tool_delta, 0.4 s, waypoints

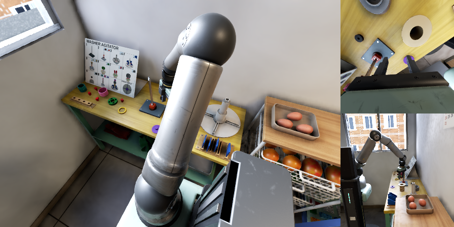R -21 590 553, -12 99 -6, 46 0 -89, 51. Camera 712, 0 77 63, 100 0 0

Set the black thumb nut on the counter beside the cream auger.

R549360538508487541500
